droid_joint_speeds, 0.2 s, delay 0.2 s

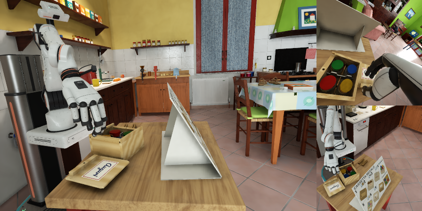R joints 34 1 114 2 40 -29, 532 -264 901, -7 6 -100, 91 -40 -9, 37, tips 22 37 177, 34 94 178, 9 97 178, -14 57 94, -30 56 84. Torso joints 366. Base. Camera 989 -777 1122, -34 91 -23, 94 34 -6

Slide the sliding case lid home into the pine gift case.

[0.36, 0.19, 0.00, 1.13, 0.12, -1.82, 0.80, 0.000, 0.013, 0.004, 0.000, 0.002, -0.001, 0.000, -0.009, 0.004, -0.005, 0.001, 0.004, -0.002, -0.005, 0.008, 0.000, 0.000, 0.000, 0.00]
